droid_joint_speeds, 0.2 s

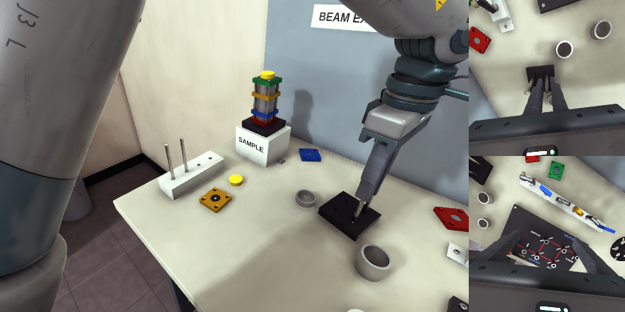R joints 6 134 21 117 140 -90 34, 365 -374 239, 0 0 -100, 0 -100 0, 128. L joints 143 -3 -129 94 -30 62 122, 511 -73 108, 0 0 -100, -88 48 0, 17. Torso joints 514. Base. Head 23 35. Camera 135 32 397, 76 32 -57, 39 -92 0

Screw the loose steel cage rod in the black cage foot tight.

[-0.01, 0.01, 0.01, 0.00, 0.00, 0.00, 0.00, 0.00, -0.02, 0.04, 0.02, 0.04, -0.04, -0.04, 0.11, 1.00, 0.000, 0.000, 0.000, 0.00, 0.00, 0.00]
